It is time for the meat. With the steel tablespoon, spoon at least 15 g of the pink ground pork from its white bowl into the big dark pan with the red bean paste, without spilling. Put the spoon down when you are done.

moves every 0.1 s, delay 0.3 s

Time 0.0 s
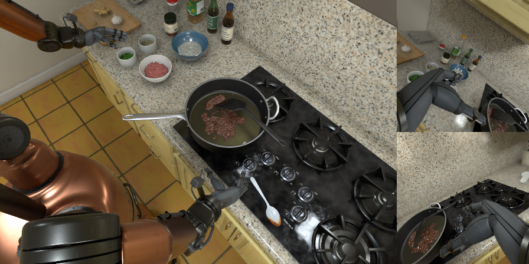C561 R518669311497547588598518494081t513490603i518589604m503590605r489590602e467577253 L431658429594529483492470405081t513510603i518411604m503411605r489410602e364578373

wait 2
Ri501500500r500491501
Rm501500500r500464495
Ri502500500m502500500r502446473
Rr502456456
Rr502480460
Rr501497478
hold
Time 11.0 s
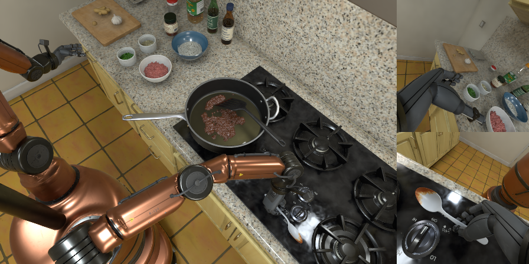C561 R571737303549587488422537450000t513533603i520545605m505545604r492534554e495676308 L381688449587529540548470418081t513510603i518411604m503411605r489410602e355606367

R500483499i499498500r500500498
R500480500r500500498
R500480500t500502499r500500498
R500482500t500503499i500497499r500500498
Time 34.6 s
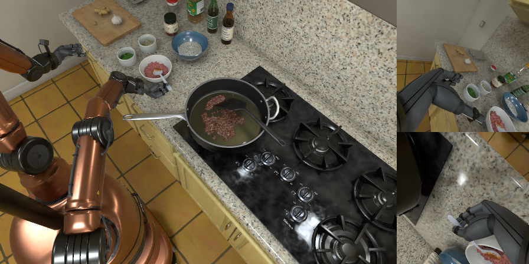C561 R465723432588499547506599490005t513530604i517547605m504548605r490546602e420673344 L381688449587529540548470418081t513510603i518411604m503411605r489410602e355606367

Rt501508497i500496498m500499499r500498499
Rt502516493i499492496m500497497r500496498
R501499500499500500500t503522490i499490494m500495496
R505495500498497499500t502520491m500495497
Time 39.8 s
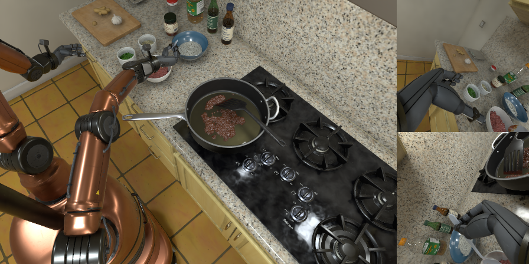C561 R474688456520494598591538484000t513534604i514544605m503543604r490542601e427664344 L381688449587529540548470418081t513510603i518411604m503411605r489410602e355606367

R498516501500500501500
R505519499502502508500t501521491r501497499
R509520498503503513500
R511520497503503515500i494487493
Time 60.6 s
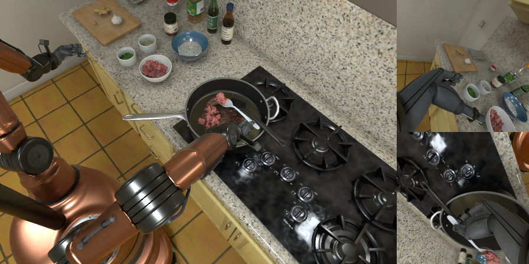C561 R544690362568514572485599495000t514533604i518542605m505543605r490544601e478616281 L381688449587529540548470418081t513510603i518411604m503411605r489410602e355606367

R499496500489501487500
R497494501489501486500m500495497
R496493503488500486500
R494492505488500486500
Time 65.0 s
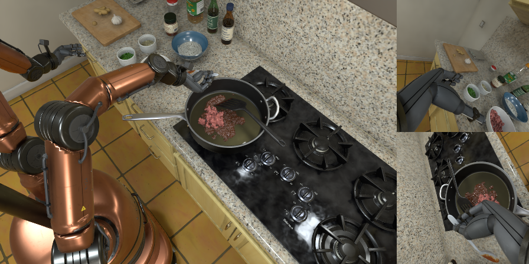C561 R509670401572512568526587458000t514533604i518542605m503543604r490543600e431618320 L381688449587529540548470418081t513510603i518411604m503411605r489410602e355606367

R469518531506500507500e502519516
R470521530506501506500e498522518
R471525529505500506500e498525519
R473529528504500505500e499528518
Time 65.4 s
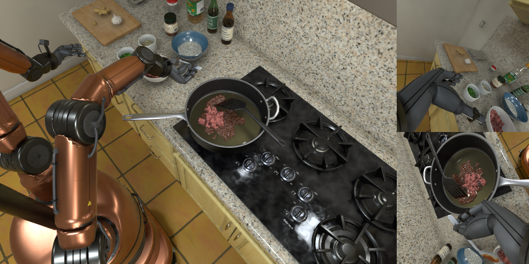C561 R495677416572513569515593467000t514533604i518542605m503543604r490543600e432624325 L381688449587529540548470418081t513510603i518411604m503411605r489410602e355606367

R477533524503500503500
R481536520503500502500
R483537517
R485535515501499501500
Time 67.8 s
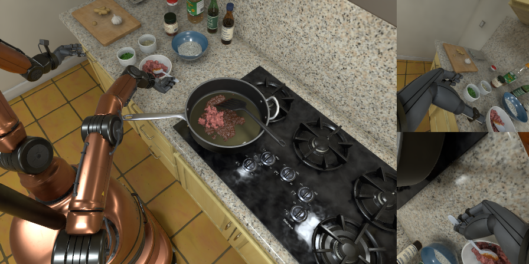C561 R472722440571514569505597476000t512533604i518543605m503544605r490544601e429668344 L381688449587529540548470418081t513510603i518411604m503411605r489410602e355606367

Ri500489495
Ri503492497m500495498
hold
Rt502520491i499489495m499495498
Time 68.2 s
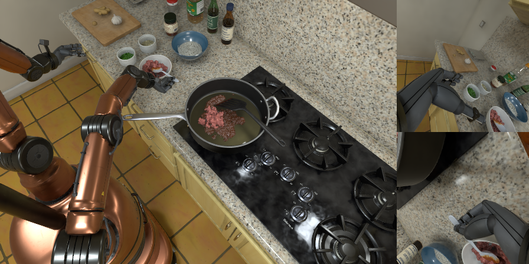C561 R472721440571514569505597476000t512533604i514543604m504543604r489543601e429668344 L381688449587529540548470418081t513510603i518411604m503411605r489410602e355606367

hold
Ri498487494
Ri496487493m501493496
hold
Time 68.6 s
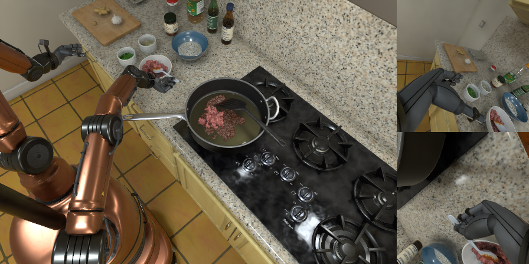C561 R472721440571514569505597476000t513534603i520543605m504544605r489544601e429668344 L381688449587529540548470418081t513510603i518411604m503411605r489410602e355606367

Rt503519491i499489495
Rt503520491i498488495m500495498
hold
hold
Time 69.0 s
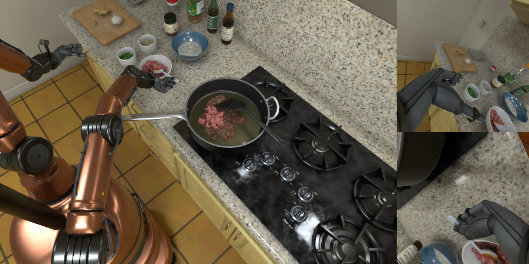C561 R472721440571514569505597476000t512533604i519542604m505543604r489544601e429668344 L381688449587529540548470418081t513510603i518411604m503411605r489410602e355606367

Ri495486493
hold
hold
Ri499489494r501497498
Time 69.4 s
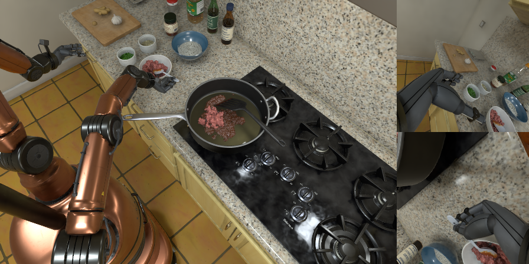C561 R472721440571514569505597476000t514533604i522541605m505543605r489544601e429668344 L381688449587529540548470418081t513510603i518411604m503411605r489410602e355606367

Ri500490495
hold
Rt503520491i496487494
Ri498488494
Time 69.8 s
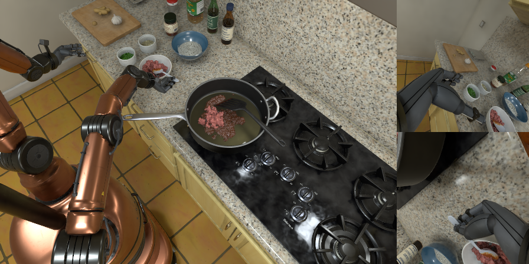C561 R472721440571514569505597476000t512533604i519542605m505543605r489544601e429668344 L381688449587529540548470418081t513510603i518411604m503411605r489410602e355606367

hold
hold
Ri496487494
hold
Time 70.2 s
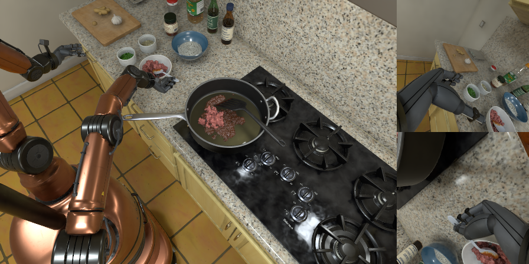C561 R472721440571514569505597476000t513533604i520542605m505543605r490544601e429668344 L381688449587529540548470418081t513510603i518411604m503411605r489410602e355606367

hold
hold
hold
hold
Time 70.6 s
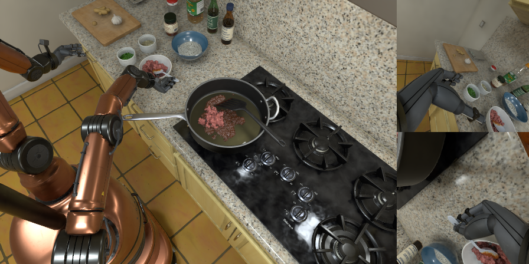C561 R472721440571514569505597476000t513533604i520542605m505543605r490544601e429668344 L381688449587529540548470418081t513510603i518411604m503411605r489410602e355606367

hold
hold
hold
hold
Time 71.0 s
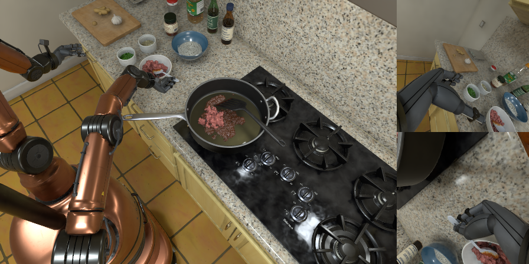C561 R472721440571514569505597476000t513533604i520542605m505543605r490544601e429668344 L381688449587529540548470418081t513510603i518411604m503411605r489410602e355606367

Rt504520491m499494497
hold
hold
Rm501493496r500498499
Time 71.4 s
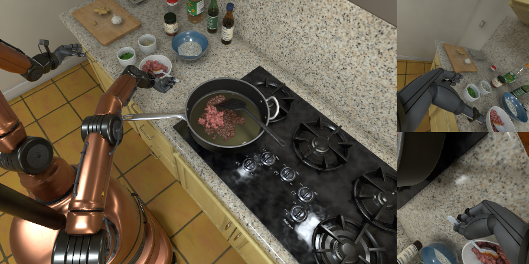C561 R472721440571514569505597476000t513533604i520542605m504543605r490544601e429668344 L381688449587529540548470418081t513510603i518411604m503411605r489410602e355606367

hold
hold
hold
hold
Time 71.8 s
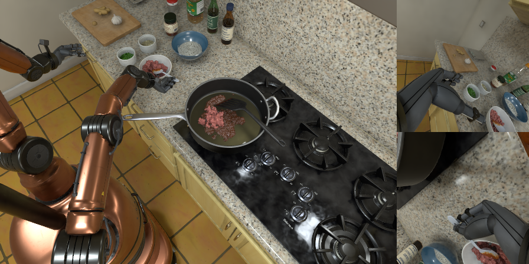C561 R472721440571514569505597476000t513533604i520542605m504543605r490544601e429668344 L381688449587529540548470418081t513510603i518411604m503411605r489410602e355606367

Ri497487493m500494497
hold
Ri498488494
Rt505520491i500490496
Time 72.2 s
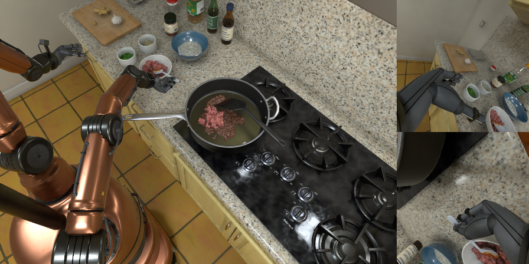C561 R472721440571514569505597476000t513533604i520542605m504543605r489544601e429668344 L381688449587529540548470418081t513510603i518411604m503411605r489410602e355606367

Ri501492497
hold
Ri501489495
hold
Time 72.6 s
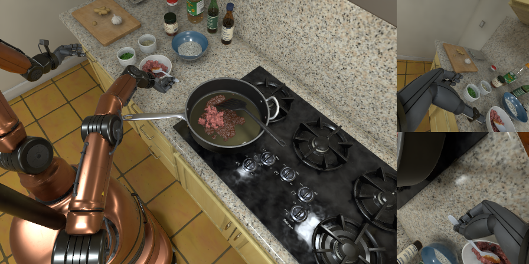C561 R472721440571514569505597476000t513533604i515543605m504543605r489544600e429668344 L381688449587529540548470418081t513510603i518411604m503411605r489410602e355606367

Rt501511496i500493497m500497498r500499500
Rt500501500i498499500m500499500r500499500
Rt499498500i497502500m500502500r500502500
Rt500497500i499504500m500504500r500504500
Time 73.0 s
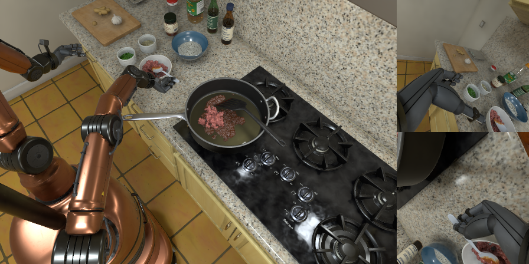C561 R472721440571514569505597476000t515534604i519543605m505543605r489543600e429668344 L381688449587529540548470418081t513510603i518411604m503411605r489410602e355606367

Rt500492500i499514501m500511501r500506500
Rt499485500i500515500m500516500r500516501
Rt499489500i501511500m499512500r500513501
Rt499494500m499506499
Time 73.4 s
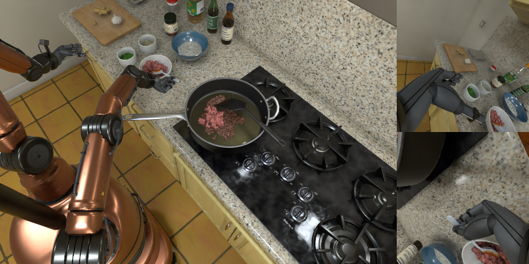C561 R472721440571514569505597476004t514530604i516546605m505547605r489546601e429668344 L381688449587529540548470418081t513510603i518411604m503411605r489410602e355606367

Rm499501500
hold
R498499498i501501499m500501500
R493498493i501501500
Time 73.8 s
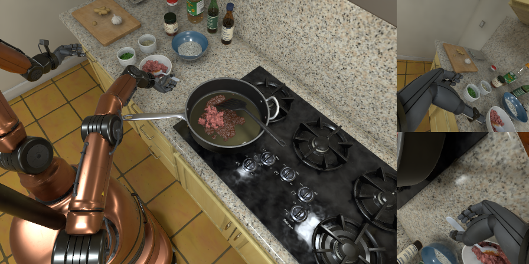C561 R472721440571514569505597476028t513519604i517559606m504560605r489560602e429668344 L381688449587529540548470418081t513510603i518411604m503411605r489410602e355606367

R488497488t500498500i500502500m500502500r500502500
R484496484i500502500e479474494
R482493481t500495500i500504500m500504500r500505500
R481485479
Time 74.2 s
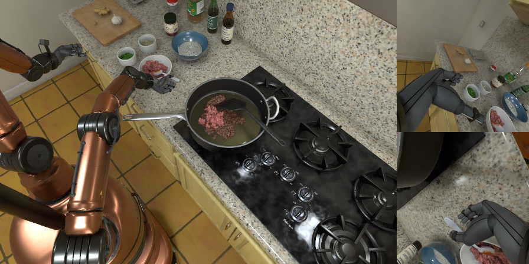C561 R470721438571513570505597476029t513519604i518560605m504561605r489560602e427665344 L381688449587529540548470418081t513510603i518411604m503411605r489410602e355606367

R482476481t500492500i500507500m500507500r500507500
R485466485t500494500i500506500
R489460489t500491500i500509500m500509500r500509500
R491456491i500507500
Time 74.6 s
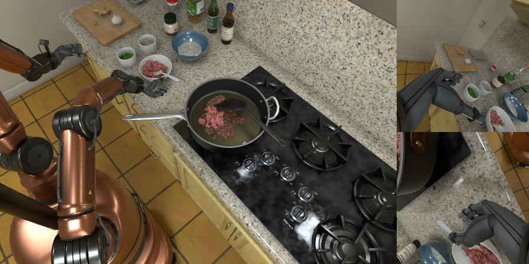C561 R462716429570513570505597476038t512514604i518564605m504564605r489565602e418652340 L381688449587529540548470418081t513510603i518411604m503411605r489410602e355606367

R492456493t500492500i500508500m500508500r500508500
R493458493t500494500i500506500m500506500r500506500e498477486
R494464494t500493500i500506500m500506500r500506500
R495472495m500504500
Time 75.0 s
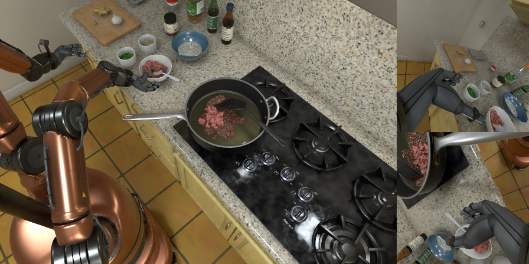C561 R457698425571513570505597476056t512505604i518574605m503573605r489574602e415637333 L381688449587529540548470418081t513510603i518411604m503411605r489410602e355606367

R497482497
R499492499
hold
hold
